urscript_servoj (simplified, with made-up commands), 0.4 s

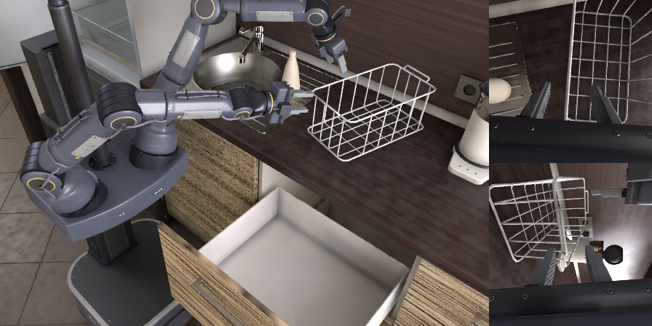R joints -46 62 18 64 -1 0 62, 458 428 591, 35 90 -26, 8 25 97, 40. L joints 45 15 19 61 -41 74 44, 422 632 615, 13 43 -89, 96 -29 0, 56. Torso joints 447. Camera 1069 -481 1318, -51 54 -67, 73 68 0
right: servoj([-0.7958, 1.0816, 0.3146, 1.1225, -0.0103, -0.0046, 1.0823])
right: rq_move(161)
left: servoj([0.7924, 0.2696, 0.3360, 1.0669, -0.7204, 1.2950, 0.7663])
left: rq_move(125)
set_torso([0.447])

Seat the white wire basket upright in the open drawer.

right: servoj([-0.8121, 1.1629, 0.3163, 1.0302, -0.0170, 0.0000, 1.0718])
right: rq_move(175)
left: servoj([0.8527, 0.3000, 0.3759, 1.0974, -0.7391, 1.2383, 0.7807])
left: rq_move(151)
